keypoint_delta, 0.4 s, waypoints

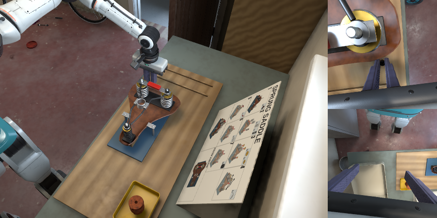R -385 481 163, 0 100 0, 61 0 79, 128. L -38 840 716, 0 100 0, -89 0 45, 14. Base. Camera 870, 2 81 58, 100 -2 0

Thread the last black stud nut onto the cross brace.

R500500500 L500429498511500490489501509 B500500500
